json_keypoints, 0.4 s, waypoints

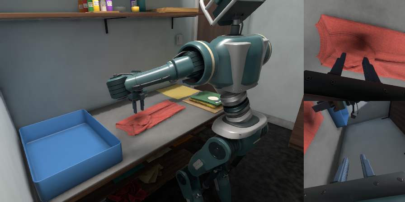R 508 68 225, 39 91 -14, 5 13 99, 30. L 398 299 89, 0 0 -100, 15 -99 0, 43. Base. Camera -466 784 570, 76 -51 -40, -57 -82 -4
{"right": {"points": [461.5, -41.2, 241.8, 506.5, 65.0, 200.4, 509.1, 71.5, 250.4]}, "left": {"points": [398.1, 298.8, 208.6, 403.2, 267.5, 88.7, 393.5, 329.7, 88.5]}, "base": [0.0, 0.0, 0.000]}

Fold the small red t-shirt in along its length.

{"right": {"points": [478.2, -48.0, 237.6, 545.9, 41.9, 189.0, 575.8, 25.3, 226.0]}, "left": {"points": [398.0, 298.7, 208.7, 403.2, 267.4, 88.7, 393.5, 329.6, 88.6]}}
